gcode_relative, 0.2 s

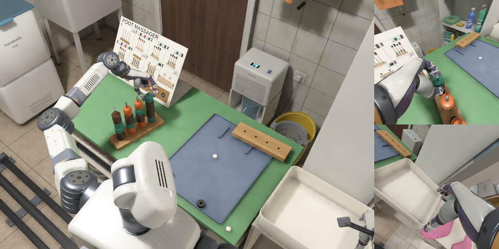R 354 -518 272, 0 0 -100, 100 0 0, 96, tips 15 -12 123, 21 106 124, 4 106 125, -13 107 122, -28 104 102. L 615 357 178, -21 -42 -88, -89 46 0, 29, tips 15 -24 124, 24 -68 125, 7 -68 125, -10 -43 56, -22 -42 51. Base. Camera -203 -269 1186, 57 31 -76, 48 -88 0

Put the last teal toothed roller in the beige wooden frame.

T2 G91 G1 X-0.1 Y-0.3 Z-0.8 A0.0 B0.0 C0.0 S14.6
T2 M100 (thumb) 0.0 3.0 1.0
T2 M100 (middle) 0.1 -1.4 0.7
